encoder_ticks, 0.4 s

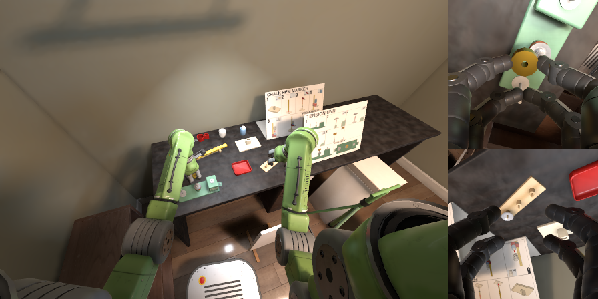R joints 17 -18 56 92 51 -135 -41, 502 -320 187, 38 -10 -92, 26 96 0, 44, tips 18 -30 147, 18 30 146, -18 30 146, -18 -30 146. L joints -14 -9 76 38 47 -131 92, 516 88 113, 0 0 -100, -86 -51 -1, 21, tips 18 20 146, 18 -18 146, -18 -7 142, -18 7 141. Torso joints 728. Base. Head -8 50. Camera 109 -12 781, 64 -9 -77, -14 -99 0
2237,1845,2680,3092,2628,515,1585,44,18,-30,147,18,30,146,-18,30,146,-18,-30,146,1885,1945,2908,2478,2587,557,3099,21,18,20,146,18,-18,146,-18,-7,142,-18,7,141,728,0,0,2048,1956,2616

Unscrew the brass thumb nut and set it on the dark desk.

2237,1844,2680,3092,2628,514,1585,44,18,-31,147,18,30,147,-18,30,147,-18,-30,147,1905,2090,2742,2506,2595,549,2485,6,18,5,141,19,3,137,-18,1,139,-18,-1,138,728,0,0,2048,1957,2616
